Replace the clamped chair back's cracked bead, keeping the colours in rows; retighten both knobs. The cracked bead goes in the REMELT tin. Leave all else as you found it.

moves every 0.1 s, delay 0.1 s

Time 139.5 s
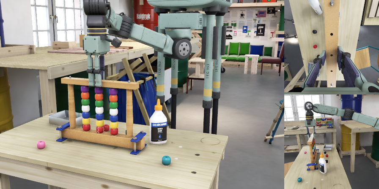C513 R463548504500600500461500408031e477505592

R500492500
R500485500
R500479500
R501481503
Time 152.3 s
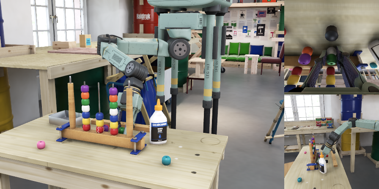C513 R482598512480585451592500461026e458527622

hold
hold
hold
R501504500
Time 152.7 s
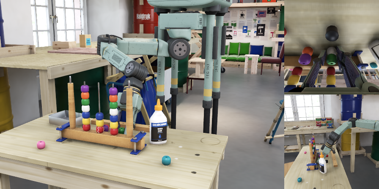C513 R482599512480585451592500461039e458527622

hold
hold
hold
R500493501
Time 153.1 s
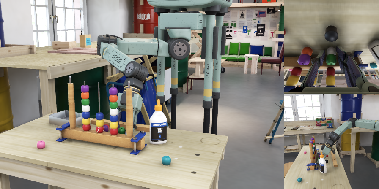C513 R482599512480585451592500461039e458527622

R500480501501500500497
R499463500
R496455501
R481463503
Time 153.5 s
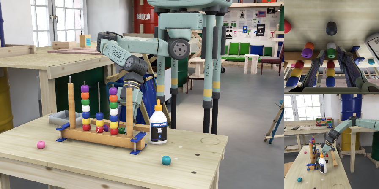C513 R482588512480585451592500461038e459519624

R466479503e497494518
R459494495
R463503485
R475506480
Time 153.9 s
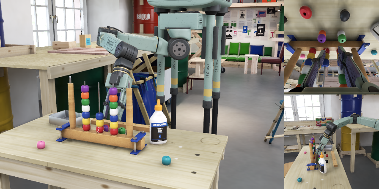C513 R469581511480585452592500461038e458519627

R486505482
R495502489
R499501496
hold
